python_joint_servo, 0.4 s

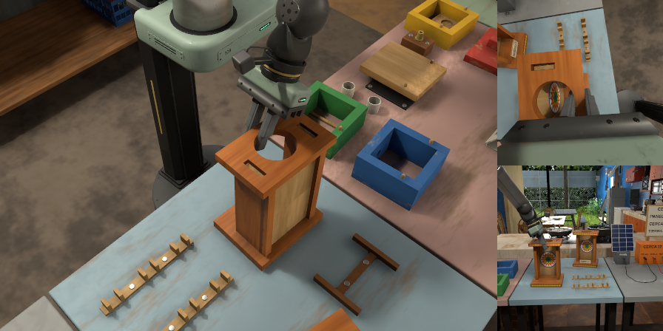R joints 24 21 -1 111 -34 44 -85, 457 -286 221, -2 -42 -90, -100 8 -2, 16. Torso joints 592. Camera 816 -710 831, -42 47 -78, 75 66 0
arm.servo_j([0.410, 0.360, -0.020, 1.939, -0.597, 0.764, -1.489])
arm.gripper.move(0.016)
torso.move(0.592)

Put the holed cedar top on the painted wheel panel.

arm.servo_j([0.407, 0.369, -0.023, 1.945, -0.603, 0.750, -1.477])
arm.gripper.move(0.000)
